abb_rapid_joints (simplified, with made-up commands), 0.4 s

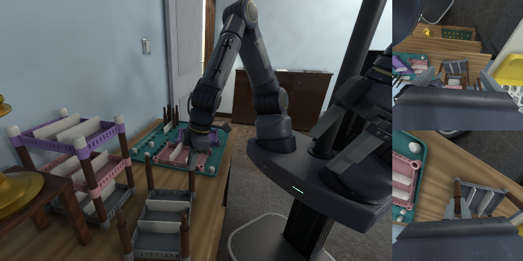R joints -19 30 -6 111 -37 39 55, 460 -143 909, 20 -5 -98, 23 97 -1, 13. L joints -10 -14 6 118 -6 60 -29, 337 157 1103, 29 -29 -91, 71 70 0, 110. Torso joints 499. Base. Camera 683 299 1273, -43 -79 -43, -88 48 0
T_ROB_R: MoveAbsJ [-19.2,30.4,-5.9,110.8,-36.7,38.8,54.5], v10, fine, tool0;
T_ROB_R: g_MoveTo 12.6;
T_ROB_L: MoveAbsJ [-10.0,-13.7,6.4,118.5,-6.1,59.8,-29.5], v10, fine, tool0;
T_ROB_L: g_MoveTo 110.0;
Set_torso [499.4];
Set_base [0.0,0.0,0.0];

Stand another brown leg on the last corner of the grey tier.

T_ROB_R: MoveAbsJ [-19.2,30.4,-5.8,110.7,-36.5,39.0,54.4], v10, fine, tool0;
T_ROB_R: g_MoveTo 27.6;
T_ROB_L: MoveAbsJ [-10.0,-13.7,6.4,118.5,-6.0,59.9,-29.5], v10, fine, tool0;
